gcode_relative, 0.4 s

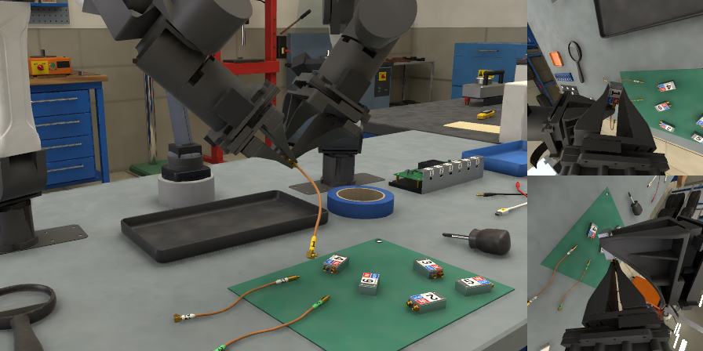R 374 -39 154, 30 68 -67, 19 64 74, 5. L 335 -19 152, -15 -55 -82, 31 76 -57, 19. Camera 887 -392 298, -82 51 -25, 53 85 0

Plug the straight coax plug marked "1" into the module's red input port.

T1 G91 G1 X-2.7 Y3.1 Z-0.4 A0.0 B-0.1 C0.6 S0.0
T2 G91 G1 X-0.5 Y2.0 Z-0.1 A0.3 B0.3 C0.2 S9.0
